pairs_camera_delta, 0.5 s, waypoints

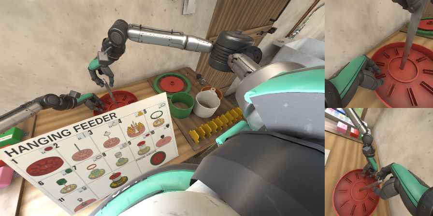R -242 -106 472, -5 60 80, -99 -11 1, 22, tips 15 29 124, 23 66 125, 6 65 125, -10 41 64, -22 40 58. L -337 -2 603, 39 55 74, 4 79 -61, 5, tips 15 -32 124, 16 -61 125, 6 -44 74, -10 -40 66, -22 -39 60. Base. Head -31 50. Camera 518, 3 -60 -80

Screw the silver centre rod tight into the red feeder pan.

R: position x=-1 y=-2 z=+3 rotation rx=+1.4 ry=-33.2 rz=-44.1 grip=+1 thumb thumb_x=+0 thumb_y=+0 thumb_z=+0 index index_x=+0 index_y=+0 index_z=+0 middle middle_x=+0 middle_y=+1 middle_z=+0 ring ring_x=+0 ring_y=-1 ring_z=+1 little little_x=+1 little_y=+0 little_z=+2 | L: position x=+0 y=+0 z=+0 thumb thumb_x=+0 thumb_y=+0 thumb_z=+0 index index_x=-1 index_y=-1 index_z=+0 middle middle_x=+0 middle_y=+0 middle_z=+0 ring ring_x=+0 ring_y=+0 ring_z=+0 little little_x=+0 little_y=+0 little_z=+0 | base forward=+0 left=+0 turn_left=+0.0
